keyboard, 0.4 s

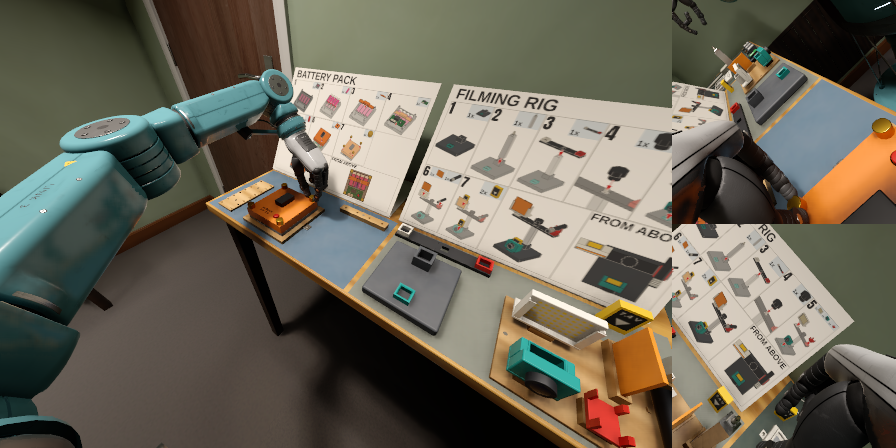R 428 135 59, 1 100 0, 41 0 91, 16, tips 15 25 125, 15 69 126, 6 43 74. L -55 299 444, 0 100 0, -79 0 61, 4, tips 15 -32 124, 16 -58 125, 7 -45 63. Base. Head 24 41. Camera 352, 0 66 75, 100 0 0

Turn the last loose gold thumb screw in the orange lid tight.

L> r1 s1 e7 z2 thumb -1 11 3 index -2 -13 4
